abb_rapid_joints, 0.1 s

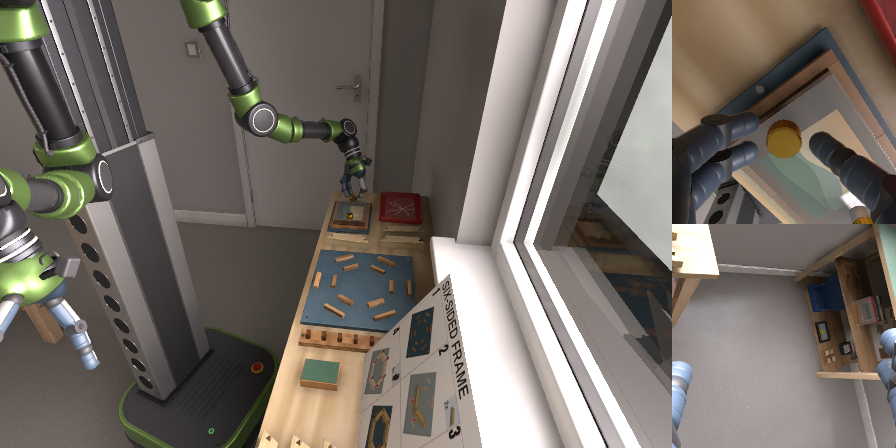R joints 52 -17 135 22 -109 23, 347 -472 317, 53 -50 -68, 8 -77 63, 126, tips 0 -75 146, 12 74 147, -12 74 147. L joints 61 12 65 40 -79 85, 358 576 60, -2 0 -100, 89 -45 -2, 35, tips 0 26 146, 12 -25 147, -12 -25 146. Torso joints 792. Base. Camera 806 -595 722, -34 77 -53, 91 41 0
T_ROB_R: MoveAbsJ [51.9,-16.7,135.2,21.6,-109.0,22.6], vmax, fine, tool0;
T_ROB_R: g_MoveTo 126.1;
T_ROB_R: Set_thumb [0.0,-74.9,145.6];
T_ROB_R: Set_index [11.5,73.7,146.7];
T_ROB_R: Set_middle [-11.5,73.7,146.7];
T_ROB_L: MoveAbsJ [60.5,12.5,65.2,39.8,-79.0,84.9], vmax, fine, tool0;
T_ROB_L: g_MoveTo 34.5;
T_ROB_L: Set_thumb [0.0,26.5,145.6];
T_ROB_L: Set_index [11.5,-25.5,146.9];
T_ROB_L: Set_middle [-11.5,-24.8,146.4];
Set_torso [791.6];
Set_base [0.0,0.0,0.0];

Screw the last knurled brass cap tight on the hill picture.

T_ROB_R: Set_index [11.5,73.6,146.8];
T_ROB_R: Set_middle [-11.5,73.6,146.8];
T_ROB_L: MoveAbsJ [58.5,5.3,74.3,34.9,-55.8,118.6], vmax, fine, tool0;
T_ROB_L: g_MoveTo 34.0;
T_ROB_L: Set_thumb [0.0,26.5,145.7];
T_ROB_L: Set_index [11.5,-25.4,147.0];
T_ROB_L: Set_middle [-11.5,-24.9,146.4];
Set_base [0.0,0.2,0.0];
